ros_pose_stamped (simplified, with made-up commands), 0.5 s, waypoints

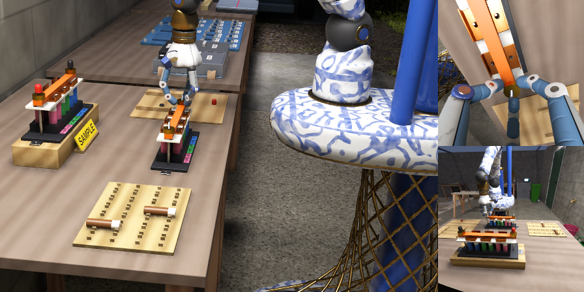R 455 20 100, 0 -1 -100, 66 -75 0, 26, tips 0 -21 146, 21 6 146, -15 14 146. Base. Camera 265 1389 557, 6 -92 -39, -99 -9 5
pose: {position: {x: 0.4555, y: 0.0201, z: 0.1004}, orientation: {x: 0.936, y: 0.352, z: -0.003, w: 0.004}}
gripper: {position: 0.0261}
thumb: {thumb_x: 0.0000, thumb_y: -0.0208, thumb_z: 0.1460}
index: {index_x: 0.0208, index_y: 0.0061, index_z: 0.1462}
middle: {middle_x: -0.0150, middle_y: 0.0142, middle_z: 0.1460}
base: {forward: 0.0000, left: 0.0000, turn_left: 0.000}

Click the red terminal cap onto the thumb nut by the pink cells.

pose: {position: {x: 0.4554, y: 0.0200, z: 0.1007}, orientation: {x: 0.936, y: 0.352, z: -0.003, w: 0.004}}
gripper: {position: 0.0435}
thumb: {thumb_x: 0.0000, thumb_y: -0.0298, thumb_z: 0.1460}
index: {index_x: 0.0259, index_y: 0.0146, index_z: 0.1463}
middle: {middle_x: -0.0259, middle_y: 0.0147, middle_z: 0.1462}
base: {forward: 0.0000, left: 0.0001, turn_left: 0.000}
